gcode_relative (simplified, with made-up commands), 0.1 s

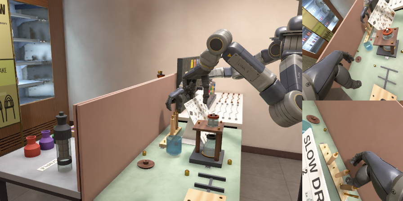R 663 -214 185, 0 0 -100, 82 57 0, 47, tips 15 16 125, 24 78 126, 6 78 126, -10 40 66, -22 39 59. L 419 368 383, 0 0 -100, -77 64 0, 72, tips 16 -3 124, 24 -90 126, 7 -90 125, -10 -40 66, -21 -39 59. Base. Camera 263 1254 559, 35 -91 -21, -93 -36 1

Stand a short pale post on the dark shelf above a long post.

T1 G91 G1 X0.2 Y-0.2 Z-7.5 A0.0 B0.0 C0.0 S34.1
T1 M100 (index) 0.0 -1.0 0.0
T2 G91 G1 X0.0 Y0.0 Z0.0 A0.0 B0.0 C0.0 S71.7
